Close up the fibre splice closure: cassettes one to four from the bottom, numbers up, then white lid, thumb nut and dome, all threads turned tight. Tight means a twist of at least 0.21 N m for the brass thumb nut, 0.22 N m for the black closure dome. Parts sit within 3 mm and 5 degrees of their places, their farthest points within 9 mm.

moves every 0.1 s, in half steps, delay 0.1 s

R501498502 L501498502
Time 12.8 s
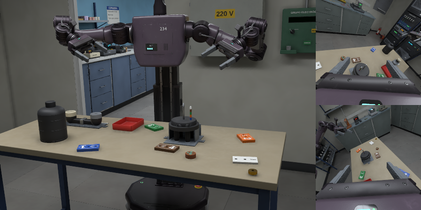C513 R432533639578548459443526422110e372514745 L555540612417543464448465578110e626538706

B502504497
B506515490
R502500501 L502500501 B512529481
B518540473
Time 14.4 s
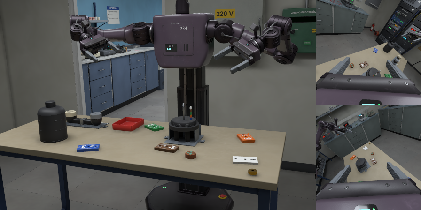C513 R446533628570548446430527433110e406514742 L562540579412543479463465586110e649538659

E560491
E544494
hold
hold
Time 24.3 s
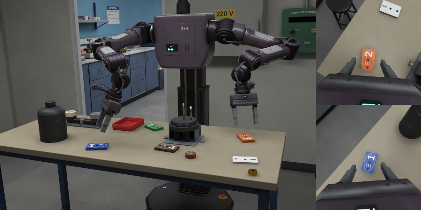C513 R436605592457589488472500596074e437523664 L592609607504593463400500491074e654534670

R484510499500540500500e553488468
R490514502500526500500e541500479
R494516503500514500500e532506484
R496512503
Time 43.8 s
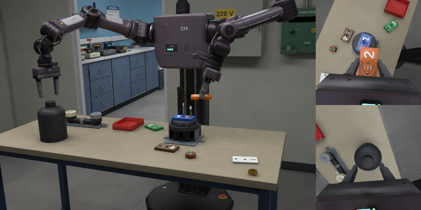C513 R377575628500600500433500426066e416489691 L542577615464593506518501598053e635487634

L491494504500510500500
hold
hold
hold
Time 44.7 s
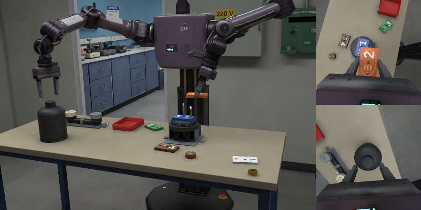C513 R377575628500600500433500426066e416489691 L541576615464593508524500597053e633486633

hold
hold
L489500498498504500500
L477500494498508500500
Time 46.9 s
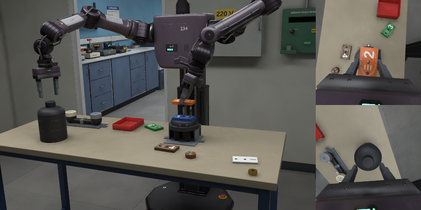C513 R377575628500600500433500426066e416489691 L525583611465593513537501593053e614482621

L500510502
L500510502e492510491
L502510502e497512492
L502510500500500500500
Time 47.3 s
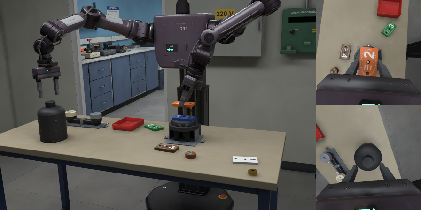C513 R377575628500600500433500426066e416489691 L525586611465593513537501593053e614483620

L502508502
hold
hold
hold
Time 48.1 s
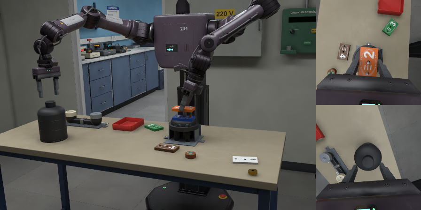C513 R377575628500600500433500426066e416489691 L525592611466593513537501593053e611486618

L502530502
L502518502
L502508502
hold
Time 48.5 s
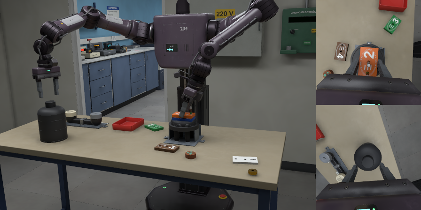C513 R377575628500600500433500426066e416489691 L525597611466593513537501593053e610488617

hold
L502498502500500500515
hold
hold
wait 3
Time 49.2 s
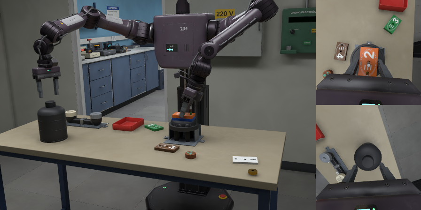C513 R377575628500600500433500426066e416489691 L525597611466593513537501593068e610488617

hold
hold
R519498507500500500508 L502484500
R537498512498502498500 L502466500
R558496516495504497500 L502444502
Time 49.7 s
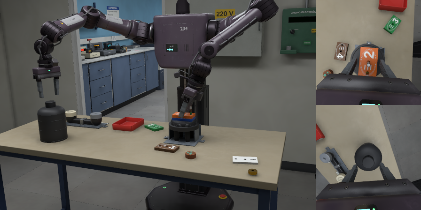C513 R379575628501600500433500426066e415488695 L525595611466593513537501593068e611486618

R577498523495504495500 L506430501500496500500e526478520
R598500527495504493500 L521434490500482500500
R615502528493506493500 L538444475500468502500
R621508527493506493500 L556460460500454502500
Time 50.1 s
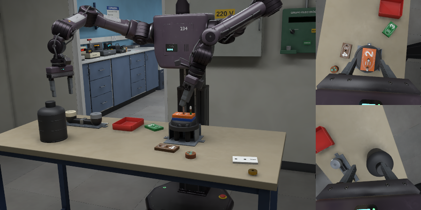C513 R397576633505600495430500428074e409488710 L528581609464593510528501596068e621483625

R623512529492506491500 L569474451500444502500
R621518529492504491500 L574482448500440502500
R619524530492504491500 L576482446500438502500
R619530530492506491500 L576482446500436500500e553540537
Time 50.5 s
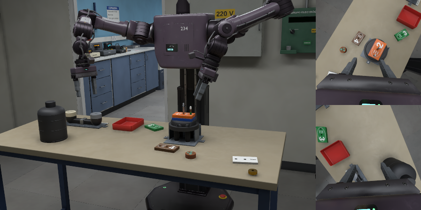C513 R424579639509599489428499431074e406493719 L543575598461592494486501599068e636489635

R617532530492506491500 L576484446500436500500
R615536528492506491500 L576484446500438500500
R613540529493506493500 L574484450498440500500
R613542529493506493500 L565486456498448500500
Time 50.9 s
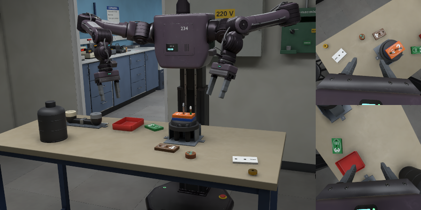C513 R453588646515597482424499435074e406497719 L562571585469592475437500578068e645498642

R611540529492506491500 L555490466498458500500
R608540528492504491500 L539492477500468500500
R604538526491504494500 L524492486500480500500
R590534525493504493500 L513496494498490498500
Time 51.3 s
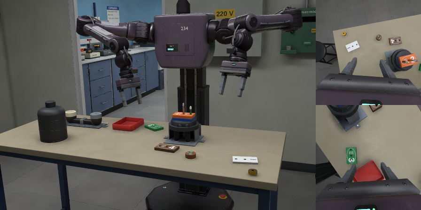C513 R474596651518595477422500438074e407501707 L570570579475591468420499560068e647501645

R573530520495504495500 L504498499
R558532516495504497500 L498496502500500500500
R545536512495502497500e518526450
R526534510e511524470
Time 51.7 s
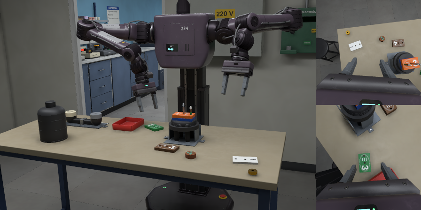C513 R490604655520594472420500441074e411507694 L571569578476591467419500558068e647501645

R511528506498500498500e503520485
R503516504 L499498504
hold
R498500502
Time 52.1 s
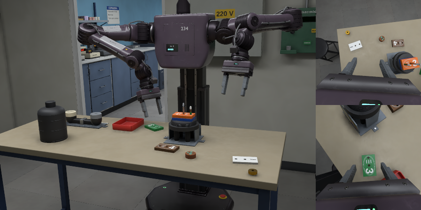C513 R492609656521593471419500441074e412510692 L571569578476591467419500558068e647501645

hold
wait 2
L498498502
L496498503
R498500502
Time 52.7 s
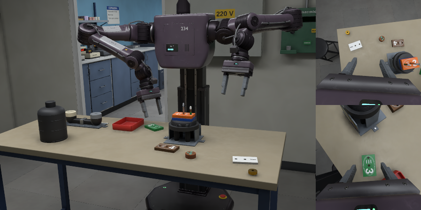C513 R492609656521593471420500441074e412510692 L571569578476591467419500558068e647500645

L499498504
hold
R498498502
R498506502
R498518502e495528509
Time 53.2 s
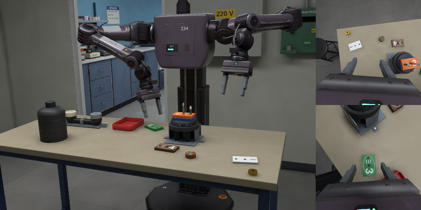C513 R492609655521593471420500441074e411510692 L571569578476591467419500558068e647500645

R498532502e494542511
R498544502
R500546502
R500540502
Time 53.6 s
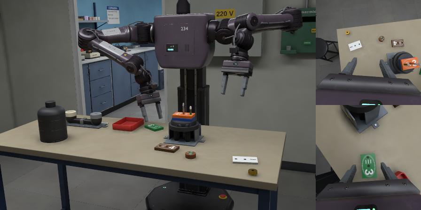C513 R492617656521593471420500441074e411518693 L571569578476591467419500558068e647500645

R498530502
R498522502
R500512502e501518506
R500504500e501510504
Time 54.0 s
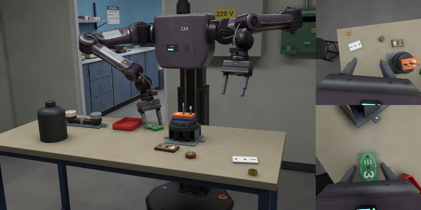C513 R492624656521593471420500441074e412522694 L571569578476591467419500558068e647500645

R498500502e500502502
hold
R498498502500500500460
R498500502500500500460
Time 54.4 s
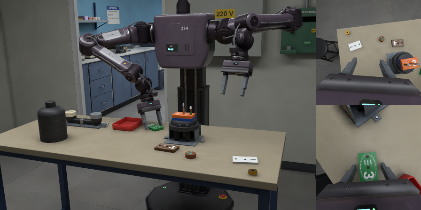C513 R492624655521593471420500441074e412522694 L571569578476591467419500558068e647500645

R500500502500500500460
hold
R500498502500500500460
R498498502500500500460
R498498502500500500490
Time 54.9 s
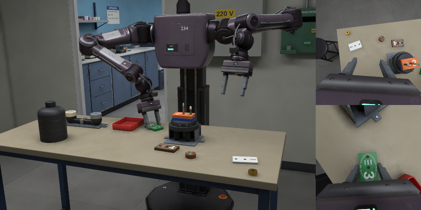C513 R492624655521593471420500441053e412522694 L571569578476591467419500558068e647500645

R498498502500500500490
R500500502500500500490
R500500502
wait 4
R498484502
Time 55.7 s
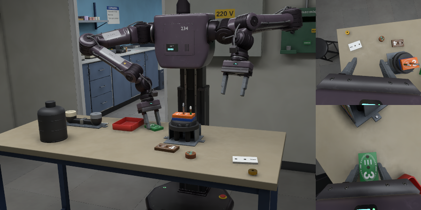C513 R492624656521594472420500441053e412522694 L571569578476591467419500558068e647500645

R500466500
R503450495498498500500
R510438490500494500500
R522432474500490500500
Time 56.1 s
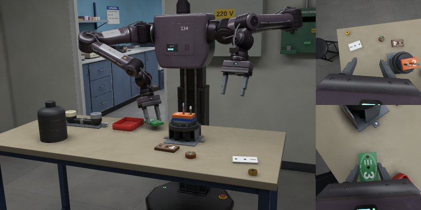C513 R493613654522593472421500439053e411517693 L571569578476591467419500558068e647500645

R532434460500486500500e522458453
R542430448500482500500e533450443
R550424436500478500500
R553422432500476500500
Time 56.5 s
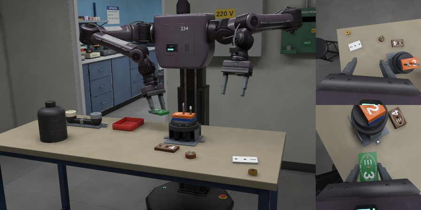C513 R502598642525593475430500429053e418507682 L571569578476591467419500558068e647500645

R553422434500474500500
R555422431500474500500
R555426429500476498500
R557434429500474498500
